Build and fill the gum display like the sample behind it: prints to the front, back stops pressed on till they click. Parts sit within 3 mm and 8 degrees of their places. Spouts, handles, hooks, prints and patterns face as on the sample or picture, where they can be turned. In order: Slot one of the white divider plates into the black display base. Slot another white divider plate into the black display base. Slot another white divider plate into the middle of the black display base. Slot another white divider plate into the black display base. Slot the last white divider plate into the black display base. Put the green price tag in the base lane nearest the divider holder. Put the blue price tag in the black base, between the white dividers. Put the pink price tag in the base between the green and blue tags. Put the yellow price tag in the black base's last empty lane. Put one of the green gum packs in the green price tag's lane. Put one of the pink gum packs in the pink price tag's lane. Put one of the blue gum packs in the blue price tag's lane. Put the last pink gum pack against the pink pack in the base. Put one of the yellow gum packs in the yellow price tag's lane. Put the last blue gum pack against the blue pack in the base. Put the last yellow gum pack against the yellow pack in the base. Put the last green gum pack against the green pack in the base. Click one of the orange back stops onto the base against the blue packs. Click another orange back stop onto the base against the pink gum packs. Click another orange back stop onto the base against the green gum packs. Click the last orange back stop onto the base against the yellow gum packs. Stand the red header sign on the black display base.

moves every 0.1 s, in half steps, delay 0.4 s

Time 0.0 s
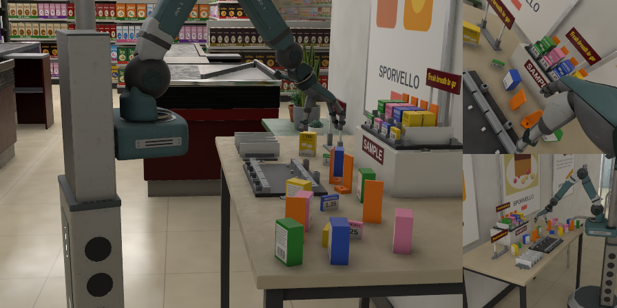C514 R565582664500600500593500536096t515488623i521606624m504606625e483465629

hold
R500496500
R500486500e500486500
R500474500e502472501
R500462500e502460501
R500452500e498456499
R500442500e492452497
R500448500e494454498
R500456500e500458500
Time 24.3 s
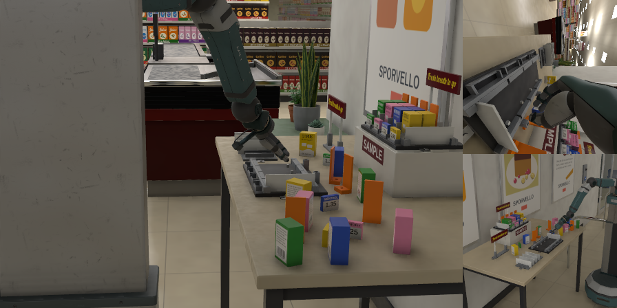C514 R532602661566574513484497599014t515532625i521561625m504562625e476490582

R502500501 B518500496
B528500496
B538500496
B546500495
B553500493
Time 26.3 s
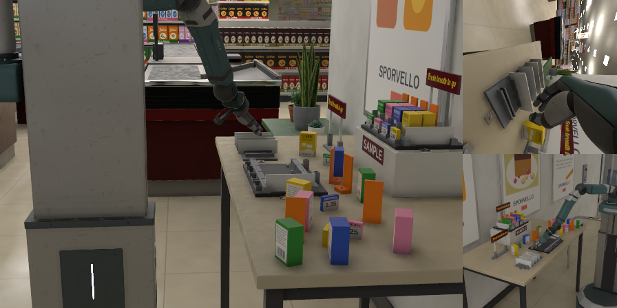C514 R525602749566574511487497599014t515532625i521561625m504562625e468490673

hold
hold
hold
hold
R498512503
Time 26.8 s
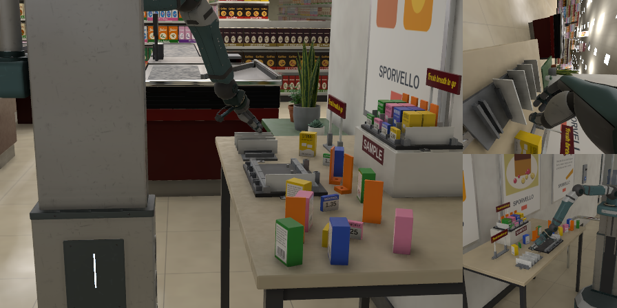C514 R525602757566574510488497599014t515532625i521561625m504562625e467490679

R497522505499500502500
R497518505
hold
hold
hold
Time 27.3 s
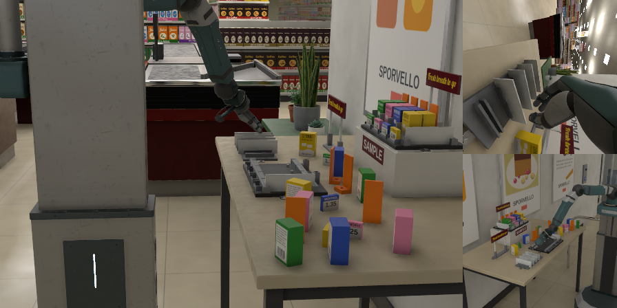C514 R525604757566574510488497599014t515532625i521561625m504562625e467493680

R499500502
hold
hold
hold
hold
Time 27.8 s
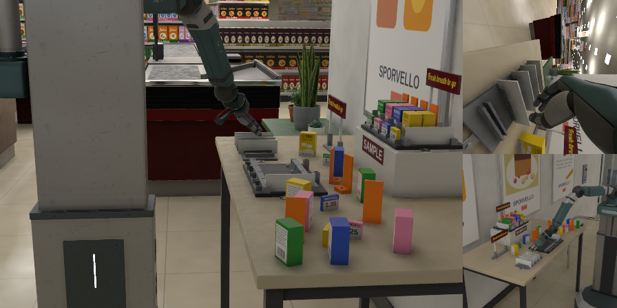C514 R525605757566575510488497599014t515532625i521561625m504562625e467493680

R499514502
R501528503503500499500
R499536502
R500536500
R500532500500500500500
R500528500
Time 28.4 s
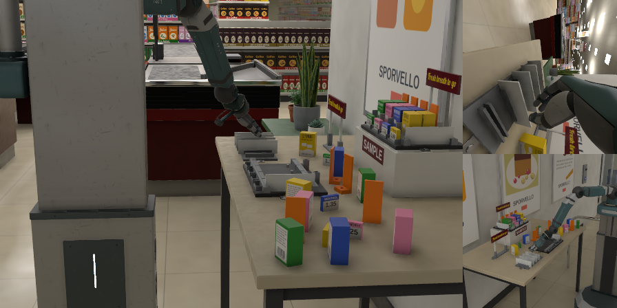C514 R525608758566575510488497599014t515532625i521561625m504562625e467496680

R499516502
hold
hold
hold
R500500500t500506500i500496501m500495500
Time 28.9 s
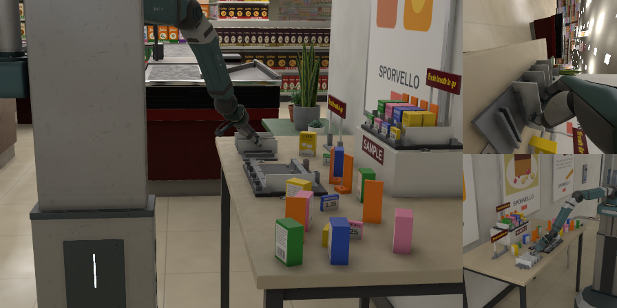C514 R525616758566575511488496599014t515532625i521561625m504562625e467504680

hold
Rt500506500i500495500m500494500
Rt500506499i500493499m500494499
Rt500506500i500493500m500494500
Rt500502500i500494500m501499500
Rt501506498i499498498m501499499
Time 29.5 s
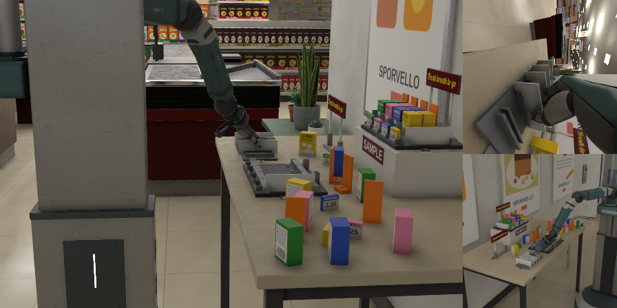C514 R525616758566575511488496599005t515538625i521558626m504557626e467504680

Rt501510496i499497497m501498498
hold
Rt501510497i500495498m500496498
R500492500i500494499
R500478500
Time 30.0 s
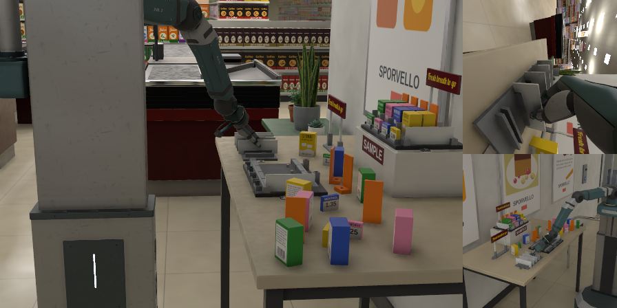C514 R525616758566575511488496599000t515539625i521554626m504555626e467504680

R502460501
R503444499
R517440497500502500500
R537444491500506500500
R549458487499508502500
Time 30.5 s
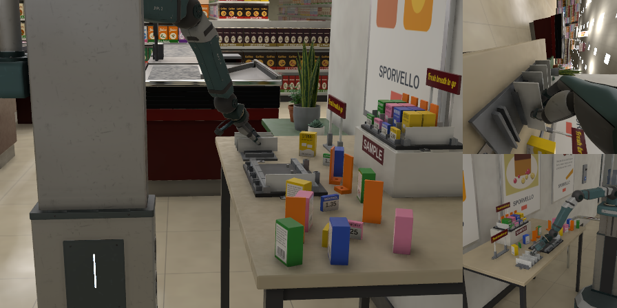C514 R525610758566575511488496599000t515540625i522554626m504555625e467500680

R547478488499506502500
R530494491500504500500
hold
R503500499
hold
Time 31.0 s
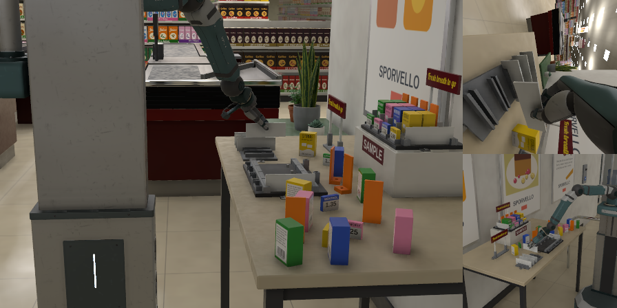C514 R534599756566575507493497600000t515540625i522554626m504555625e470491677

hold
R487490508500498500500
R471478519500494500500
R448476535500490500500
R428484546500488500500
R415494552500484500500
